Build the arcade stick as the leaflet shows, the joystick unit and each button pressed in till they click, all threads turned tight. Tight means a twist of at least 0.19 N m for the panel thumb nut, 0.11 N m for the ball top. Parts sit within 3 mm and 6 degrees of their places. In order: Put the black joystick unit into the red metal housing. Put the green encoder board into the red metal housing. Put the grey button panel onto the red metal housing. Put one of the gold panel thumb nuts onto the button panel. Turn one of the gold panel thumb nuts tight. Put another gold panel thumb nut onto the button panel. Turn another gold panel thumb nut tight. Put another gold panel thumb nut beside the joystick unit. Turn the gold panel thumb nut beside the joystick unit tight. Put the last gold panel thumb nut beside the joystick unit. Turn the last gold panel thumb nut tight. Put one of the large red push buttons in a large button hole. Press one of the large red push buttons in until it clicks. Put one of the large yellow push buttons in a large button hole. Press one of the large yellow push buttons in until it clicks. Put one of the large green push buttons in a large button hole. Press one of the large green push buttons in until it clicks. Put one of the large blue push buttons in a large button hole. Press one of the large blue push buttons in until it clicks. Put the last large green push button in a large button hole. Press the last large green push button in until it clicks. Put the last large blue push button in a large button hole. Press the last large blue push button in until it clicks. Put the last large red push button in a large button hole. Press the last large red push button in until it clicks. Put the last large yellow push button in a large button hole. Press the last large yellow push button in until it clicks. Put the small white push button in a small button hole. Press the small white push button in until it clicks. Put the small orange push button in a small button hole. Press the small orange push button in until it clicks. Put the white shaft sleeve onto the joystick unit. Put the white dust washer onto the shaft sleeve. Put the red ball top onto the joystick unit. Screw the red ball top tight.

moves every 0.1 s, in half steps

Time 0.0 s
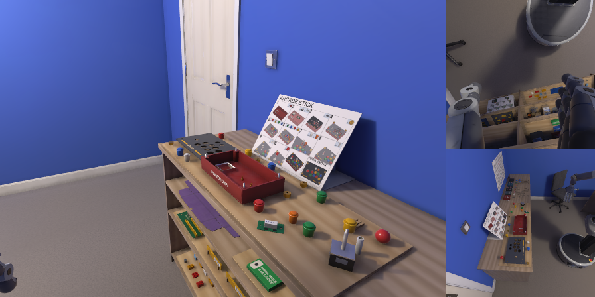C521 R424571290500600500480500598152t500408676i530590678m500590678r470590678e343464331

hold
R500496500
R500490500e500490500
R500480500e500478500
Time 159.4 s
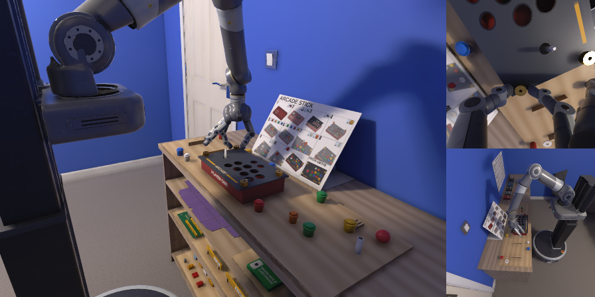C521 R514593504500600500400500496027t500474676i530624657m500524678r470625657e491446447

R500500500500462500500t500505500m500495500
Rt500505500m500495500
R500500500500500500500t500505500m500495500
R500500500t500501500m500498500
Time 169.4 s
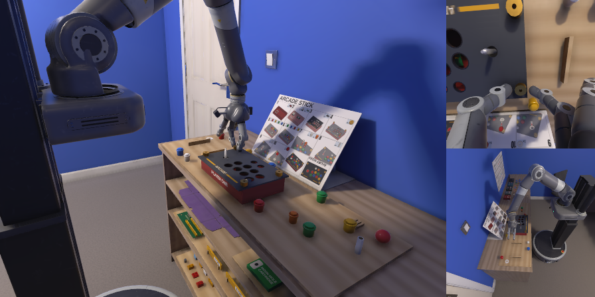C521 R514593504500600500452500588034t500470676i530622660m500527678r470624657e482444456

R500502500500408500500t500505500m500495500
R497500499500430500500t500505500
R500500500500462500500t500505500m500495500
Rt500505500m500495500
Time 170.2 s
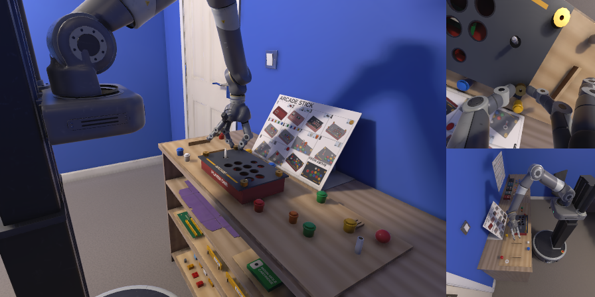C521 R514593504500600500422500563018t500478676i530620661m500520678r470623658e486445452

R500500500500558500500t500525488i500495504m500463480
R500500500500582500500i500494505m500464481r500492506
R500498500500602500500t500524489i500495503m500464481r500492506
R500498500500610500500i500496502r500492506
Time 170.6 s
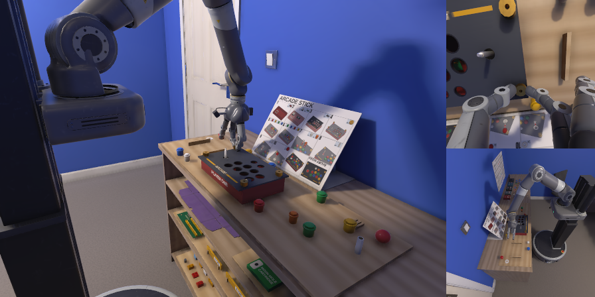C521 R514593504500600500479500598016t500479675i530610668m500519677r470613666e481444457

R500498500500610500500i500497502r500492505
R500498500499610498500i500492505r500492505
R500498500499610498500i500492505r500492505
R500498500500610500500i500495503r500492504
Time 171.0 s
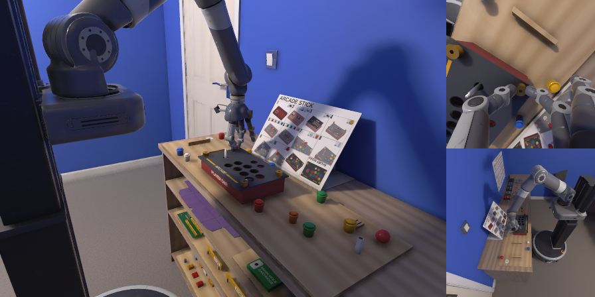C521 R514593504500600500560500580016t500479675i530603673m500519677r470604672e474443463

R502500499500610500500i500497501
R502500499500610500500
R502498499500610500500i500497501r500495502e458508535
R501500497498610501500i500496502
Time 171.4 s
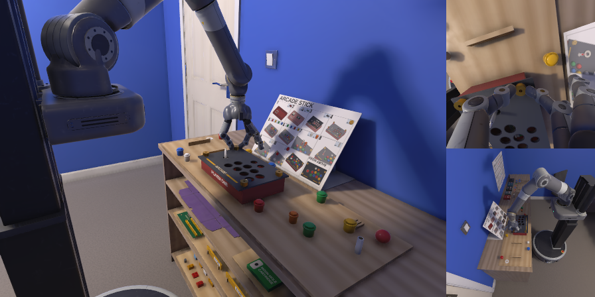C521 R514593504500600500600500507016t500479675i530600674m500519677r470597675e466445470

R501500497497610499500i500495502
R501498497499608498500
R501500497500608500500
R502500496500610500500
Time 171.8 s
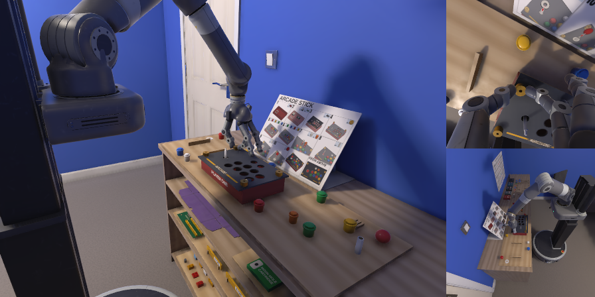C521 R514593504500600500571501430016t500479675i530595676m500519677r470595676e457448477

R500500496499608498500
R500500496499590498500
R501500497500568500500t500518492i500499500m500472487
R501500497500538500500t500506498i500499500m500490497
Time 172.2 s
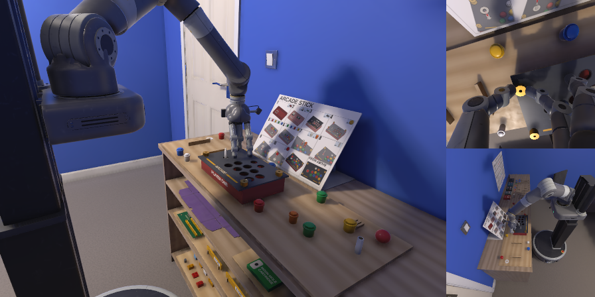C521 R514593504500600500516500401017t500479675i530594676m500519677r470595676e449453483

R501500497500514500500t500499500i500501500m500501500
Rt500498500i500501500m500502500
R499500498500496500500t500498500m500503500
R499500498500472500500t500497500m500504500
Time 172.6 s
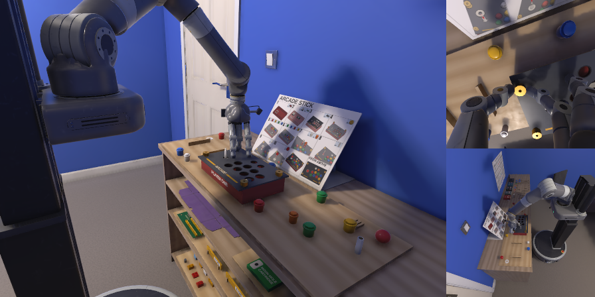C521 R514593504500600500517500401023t500475676i530596676m500522678r470595676e448453483

R499500498498442501500t500495500i500514492m500506500r500514493
R502498499500414500500t500495500i500517491r500520489
R500498500500396500500i500516490r500520488
R500498500500392500500i500515489r500515489
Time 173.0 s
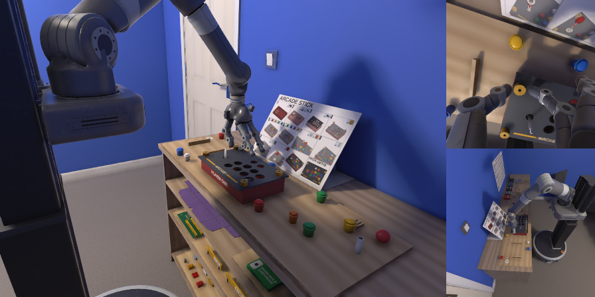C521 R514593504501600500576499435033t500471676i530612666m500527678r470615665e455449478

R501498502501390502500i500512490r500511491
R501498502501390502500i500509493
R500498500500390500500i500505496
R500498500500388500500i500503498r500502498
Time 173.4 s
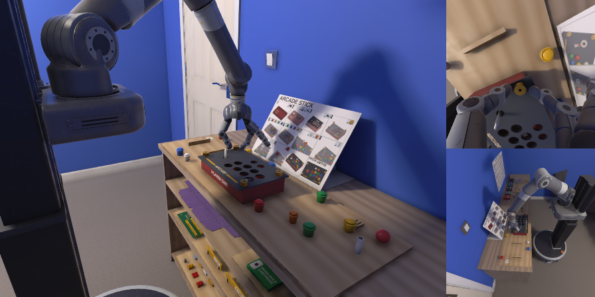C521 R514593504501600500599499515034t500470676i530624657m500527678r470623658e464445471

R500498500500390500500
R500500500500390500500
R500500500499390503500
R500500500499390503500
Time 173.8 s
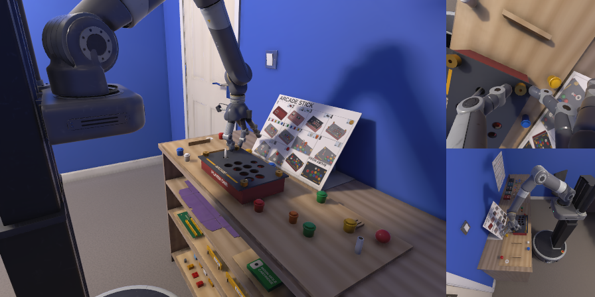C521 R514593504500600500553500585034t500470676i530625657m500527678r470624657e473443464

R500500500500390500500
R499500498500392500500
R499500498500392500500
R500502500500390500500e529504475
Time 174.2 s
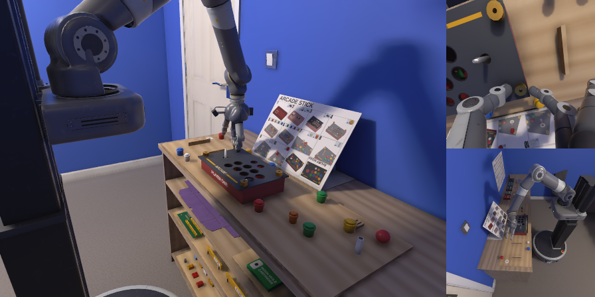C521 R514593504500600500471500596034t500470676i530625657m500527678r470624657e480443458

R500502500501394502500t500504500m500497500
R500500500501410502500t500505500m500496500
R502500499500430500500t500505500
R500502500500462500500t500505500m500496500
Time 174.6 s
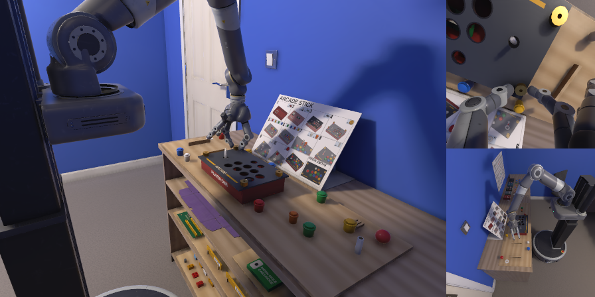C521 R514593504500600500420500560025t500475676i530625657m500523678r470624657e486445452

R498502501500490500500t500505500m500496500
Rt500505500
Rt500499500m500496500
R500500500500506500500t500505498i500499501m500493498r500499501
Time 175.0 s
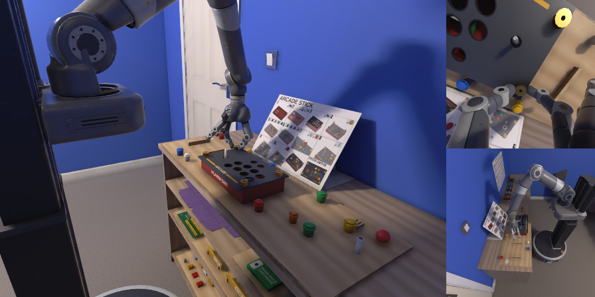C521 R514593504500600500420500560021t500477676i530625657m500521678r470624657e486445452

R500500500500528500500t500515494i500495504m500479491r500495504
R500500500500556500500t500524489i500493506m500467483r500493506
R500498500500584500500t500525489i500493506m500465482r500492506
R500498500500604500500i500492506m500465482r500492506
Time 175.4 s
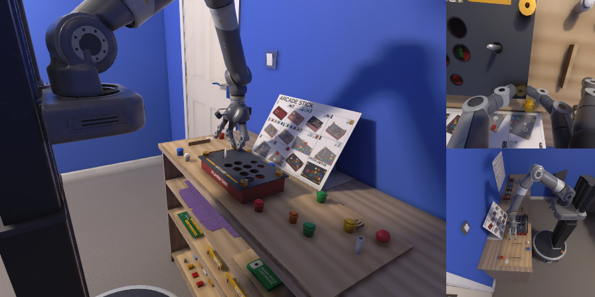C521 R514593504500600500449500586017t500479675i530619662m500519677r470618662e483444455

R500498500500610500500i500492506r500492506
R500498500500610500500i500492506r500492505e461496533
R500498500500610500500i500492505r500492505
R500498500499610498500i500492505r500492505
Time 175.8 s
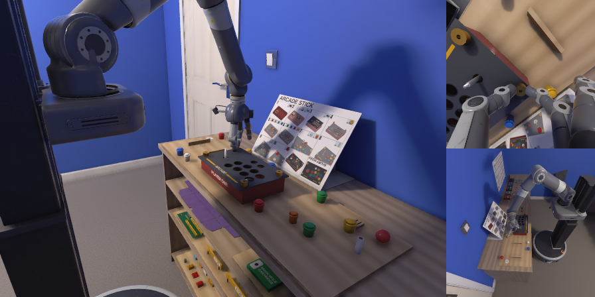C521 R514593504500600500542500591016t500479675i530607670m500519677r470607669e476444462

R502498499499610498500r500492505
R502498499500608500500i500494503r500492504
R502498499500608500500r500492504
R502498499500610500500i500496502r500494503
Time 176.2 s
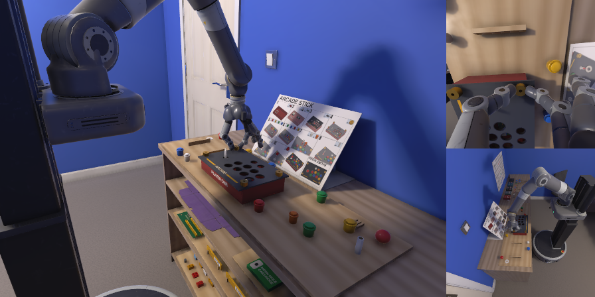C521 R514593504500600500596500529016t500479675i530601674m500519677r470598675e468444468

R501498497500610500500i500496502r500496502
R501498497500606500500
R501498497498592501500
R501498497498570501500i500497501
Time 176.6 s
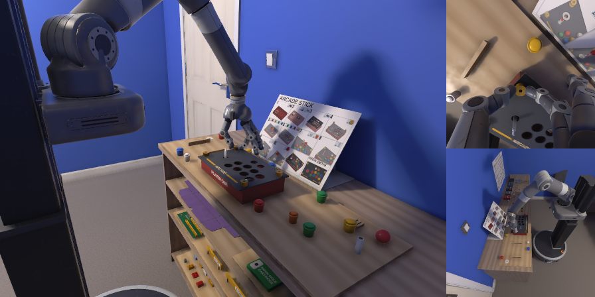C521 R514593504499600500590501456017t500479675i530597675m500519677r470595676e460447475

R501498497499538498500
hold
R501498497500502500500
hold
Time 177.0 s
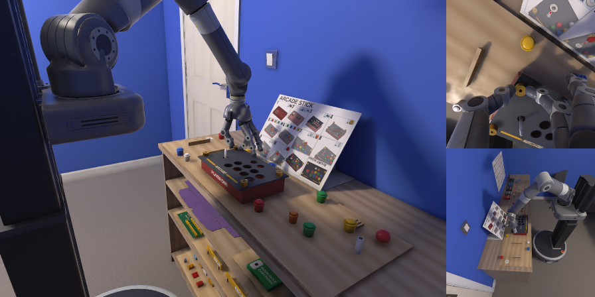C521 R514593504500600500584500447017t500479675i530595676m500519677r470595676e458448476

R502498499500502500500
R502498499500508500500
R501498497500516500500
R501498497500520500500
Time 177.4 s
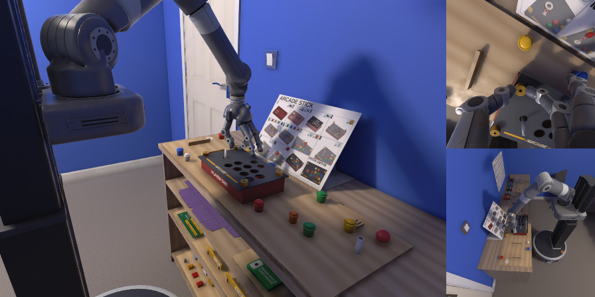C521 R514593504500600500580500440017t500479675i530595676m500519677r470595676e457448477

R501498497500520500500
R501498497500514500500
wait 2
Rt500519492m500473488
R502498499500500500500t500506498m500490497
Rt500499500m500501500
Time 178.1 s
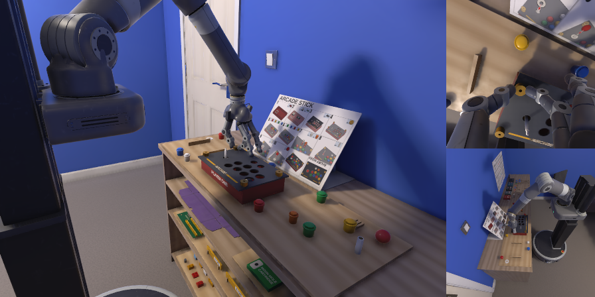C521 R514593504500600500576500435018t500478675i530595676m500519677r470595676e457448477

Rt500498500m500502500
Rt500498500m500503500
R500500500t500497500m500504500
Rt500495499i500514492m500505500r500514493
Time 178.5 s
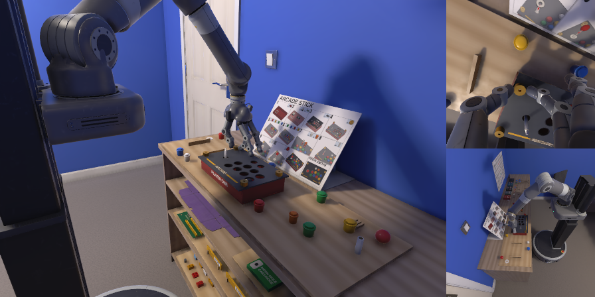C521 R514593504500600500576500434025t500474676i530595676m500522677r470595676e457448477

Rt500495499i500520489r500520489
Rt500497500i500520488m500503501r500520488
R497496499i500516489r500515489
R499486498i500510492r500510492
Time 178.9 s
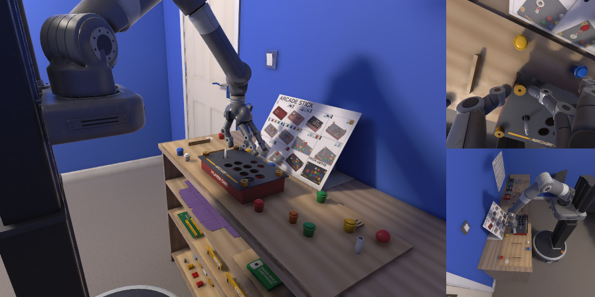C521 R514593504500600500576500434033t500470676i530617663m500527678r470617663e456448477

R501472490500496500500t500494500i500507494m500507500r500507494
R504460472500490500500
R507460446498484501500
R513470420498478501500t500498500
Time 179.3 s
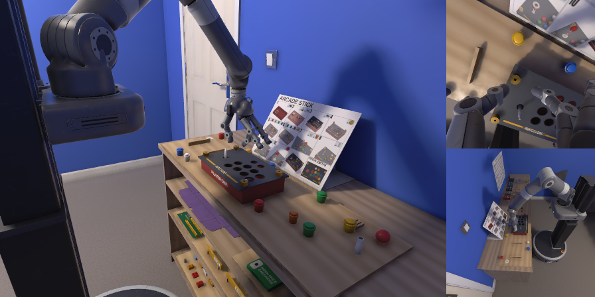C521 R515585498500600500580500440045t500465676i530624657m500533678r470624658e456441472

R517484401500470500500r500501499
R518494394501468502500
R517500389499468503500
R517500389498466501500
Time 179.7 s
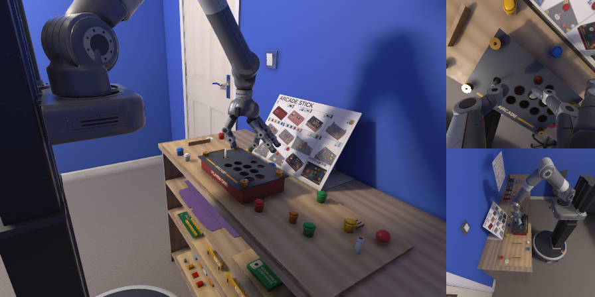C521 R519583475500600500592500461046t500465676i530624657m500534678r470624657e466432459

R518500391500466500500
R517500389500468500500
R517500389498468501500
R517498389498468501500
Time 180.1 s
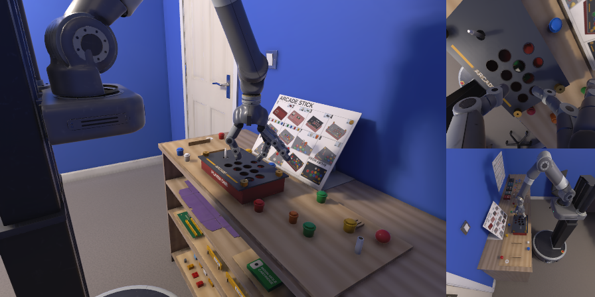C521 R523583450500600500599500486046t500465676i530624657m500534678r470624657e475428443

R517502392500468500500
R518506394500468500500
R516518399500472500500
R512536416500476500500
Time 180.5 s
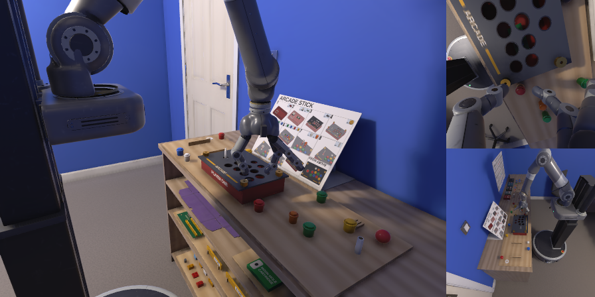C521 R526585427500600500599500510046t500465676i530624657m500534678r470624657e484427426

R508546439498482501500
R506542464500490500500
R503528482500494500500
R501512490
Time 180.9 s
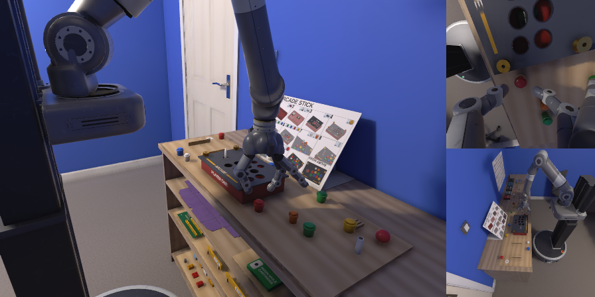C521 R528594417500600500598500521046t500465676i530624657m500534678r470624657e493432419

hold
hold
hold
hold
R500506500
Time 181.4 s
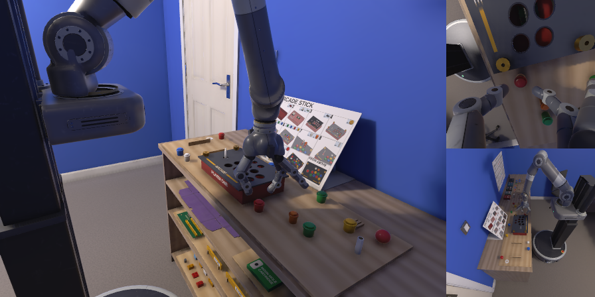C521 R528594417500600500598500521046t500465676i530624657m500534678r470624657e493433419

R500516500
R500528500
R502536499
R500538500
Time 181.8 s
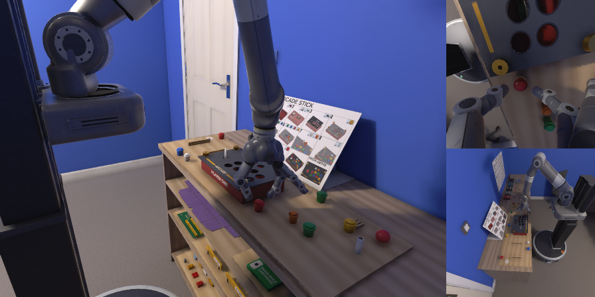C521 R528600417499600500598501521046t500465676i530624657m500534678r470624657e497437418

R500532500t500504500m500496500
R500520500m500495500
R500510500t500505500m500495500
R500504500t500504500m500495500
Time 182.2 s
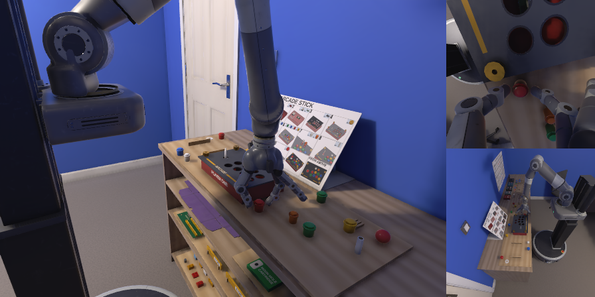C521 R528605417500600500598500520038t500468676i530624657m500529678r470624657e500441418

Rt500504500m500495500
Rt500504500m500495500
Rt500504500m500495500
Rt500501500m500496499
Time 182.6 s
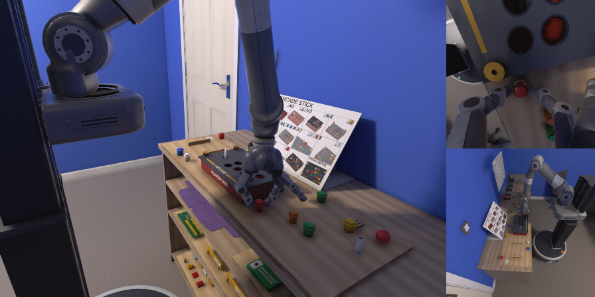C521 R528605417500600500598500521031t500472676i530624657m500525679r470624657e500441418

Rt500505499i500496503m500491497r500495504
Rt500508497i500493506m500486494r500493506
R500490500t500509497i500492506m500486495r500492506
R500478500t500510497i500492506m500485496r500492506
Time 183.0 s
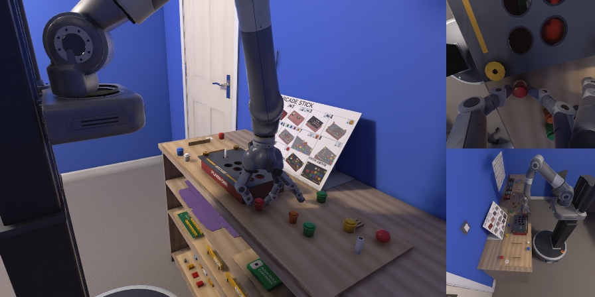C521 R528604417500600500598500520028t500472676i530617663m500524677r470617663e500441418

R499458505i500492506m500486496r500492506
R495442515i500492505r500492505
R493426530i500492505r500492505e442446535
R488422547i500492505r500492505e433446543
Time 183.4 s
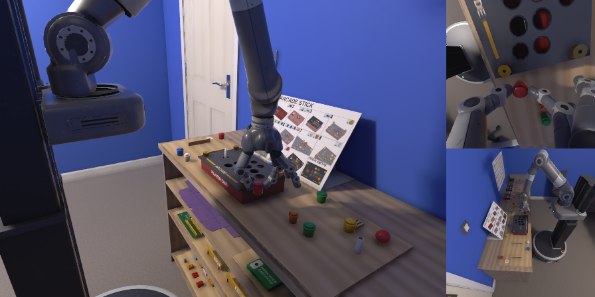C521 R527590422500600500598500521028t500472676i530607670m500524678r470607669e491431421

R483434569i500492505r500492505
R478456583i500492505r500492504
R477478598i500493503r500491504
R475492606
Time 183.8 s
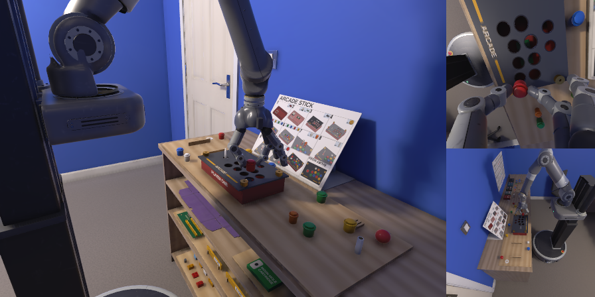C521 R522581441500600500598500520028t500472676i530597675m500524678r470597675e478424432

R473500610
R473502607i500498501r500498501
R476510599
R477518586
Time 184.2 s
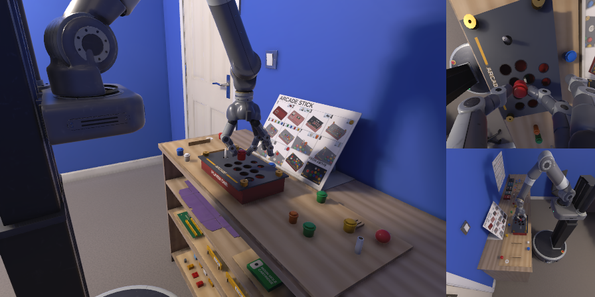C521 R516583464500600500598500520028t500472676i530595676m500524678r470594676e471427446

R483522561
R491522536
R497514514
hold
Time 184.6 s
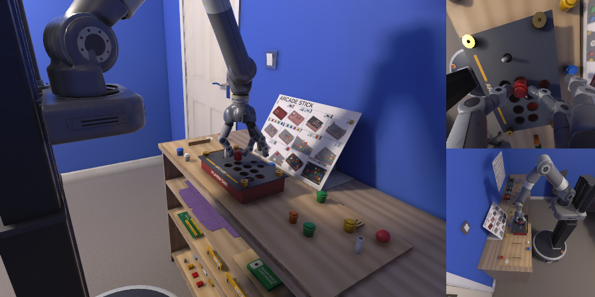C521 R514587471500600500598500520028t500472676i530595676m500524678r470594676e471431453

hold
hold
R500502500
R500508500
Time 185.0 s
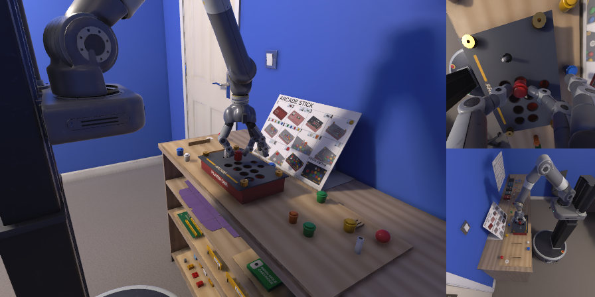C521 R514587471500600500598500521028t500472676i530595676m500524678r470594676e471431452

R502516499
R503520501
R501520502
R498518501
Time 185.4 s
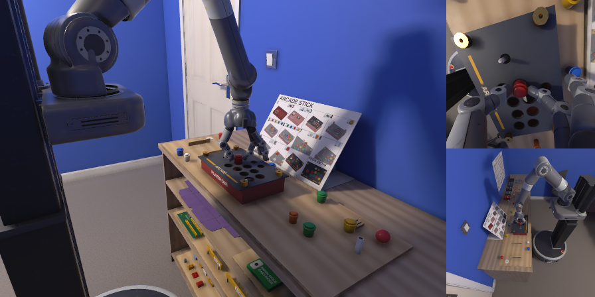C521 R515591471500600500598500521028t500472676i530595676m500524678r470594676e473434453

R498512501
R500508500
hold
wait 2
Rt500507498m500489497
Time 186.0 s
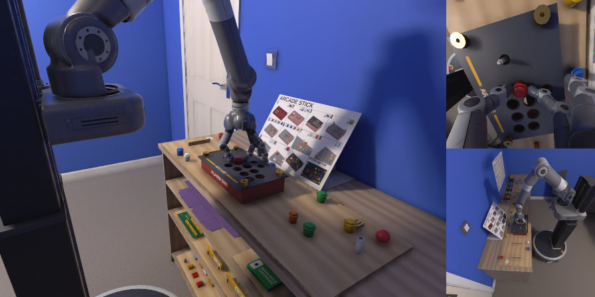C521 R515593471500600500598500521028t500472676i530595676m500524678r470594676e475435454

Rt500503499m500496499
Rt500499500m500501500
R500500500500498500500t500498500m500502500
R500498500t500496500m500503500
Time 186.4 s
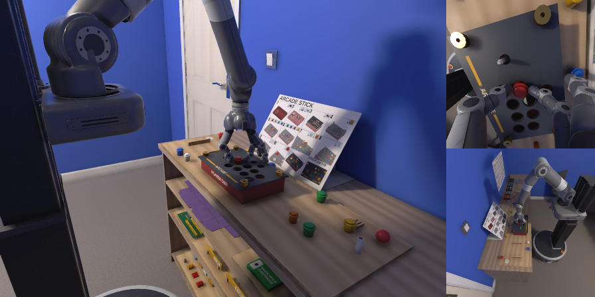C521 R515593471500600500598500521033t500471676i530595676m500526678r470594676e475435454

R500494500t500496500m500503500
R499490498i500504498m500504500r500504498
R499488498t500504500i500530481m500495499r500530481
R500490500r500530481
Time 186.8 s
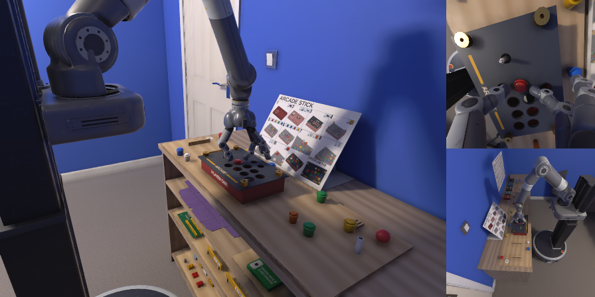C521 R514591471500600500598500521034t500469676i530612667m500527678r470611667e474434453

R501492502m500494500
R503496501t500505500m500496500
R503498501t500504500m500496500
Rt500504500m500495500
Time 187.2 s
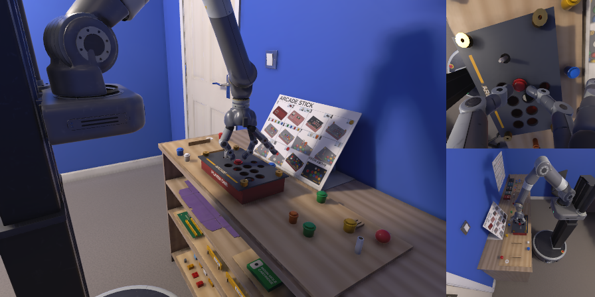C521 R515590471500600500598500521023t500475676i530624657m500521678r470624657e473433453

Rt500504500m500495500
R502500499t500504500m500495500
Rt500504500m500495500
Rt500504500m500496500
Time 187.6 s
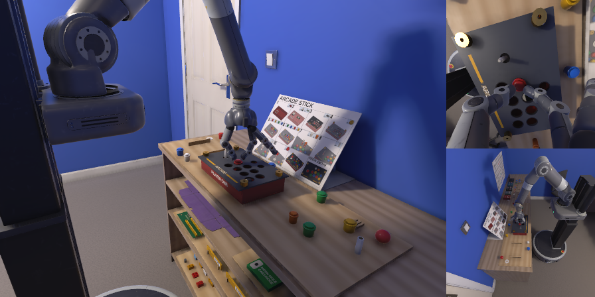C521 R515590471500600500598500521013t500479676i530624657m500515678r470625657e473433453

R501502502t500504500m500497500
R501506502t500504500
R500510500t500504500
R500512500t500501500m500496499r500499501
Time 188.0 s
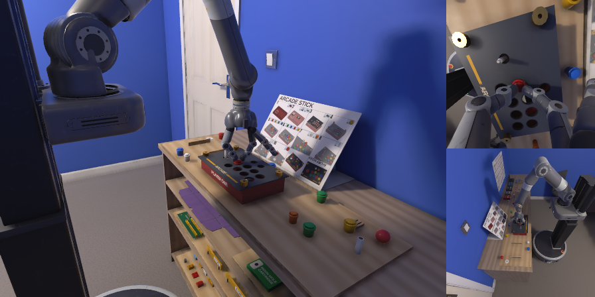C521 R515591471500600500598500521006t500483676i530624657m500513678r470625657e474434453

R500514500t500505498i500497502m500490496r500495504
R500514500t500508497i500493506m500485494r500493506
R500516500i500493506r500492506
Rt500508497i500492506m500485494r500492506
